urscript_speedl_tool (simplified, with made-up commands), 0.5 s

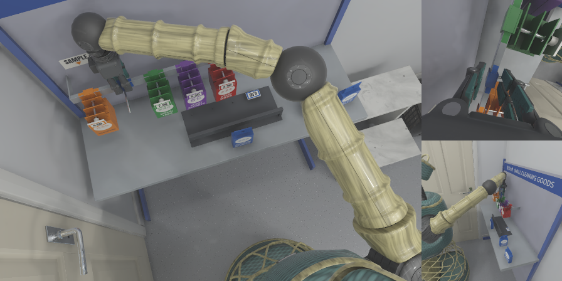R -314 860 504, 0 100 0, 29 1 -96, 36. Camera 1115, -5 94 34, 100 5 0

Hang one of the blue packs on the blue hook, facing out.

speedl(in_tool([0.039, 0.030, -0.062, 0.00, 0.00, -0.18]), a=5)
rq_move(174)
